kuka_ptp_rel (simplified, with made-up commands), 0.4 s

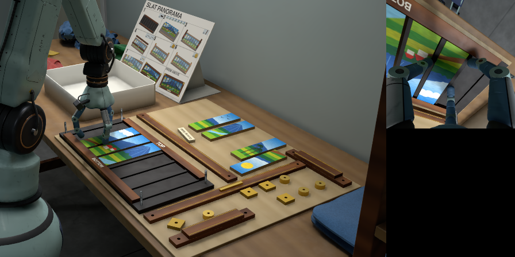R joints -34 8 131 -9 36 -50, 252 187 845, -7 -3 -100, -1 100 -3, 77, tips 0 -48 147, 39 23 146, -39 23 146. Torso joints 177. Base. Camera -339 -1172 1561, 51 75 -43, 83 -56 2

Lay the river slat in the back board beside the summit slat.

PTP_REL {A1 0.00, A2 -2.36, A3 -0.85, A4 0.66, A5 3.13, A6 -0.31}
GRIP(77.4)
SET_thumb({thumb_x 0.0, thumb_y -0.1, thumb_z -1.0})
SET_middle({middle_x -1.1, middle_y 0.2, middle_z 0.0})
